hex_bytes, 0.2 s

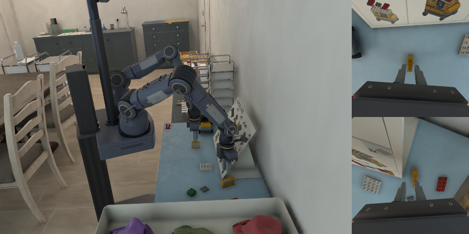R 183 798 1099, 0 100 1, 37 1 -93, 23. L 58 817 1441, 0 100 0, -16 0 -99, 23. Base. Camera 883, -3 42 91, 100 7 0

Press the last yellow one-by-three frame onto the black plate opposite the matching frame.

7E98848B17FA803853CB5800800800800800800CB7800800800
